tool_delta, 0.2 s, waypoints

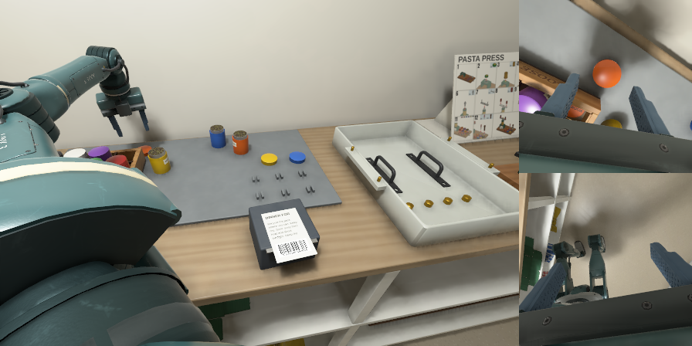R 453 54 -24, 0 100 0, 71 0 -70, 110. L -391 351 651, -8 98 17, 88 -1 47, 66. Base. Head 45 39. Camera 454, 0 63 78, 100 0 0

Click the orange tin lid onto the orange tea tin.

R500500500 L501503502499499502500 B500500500
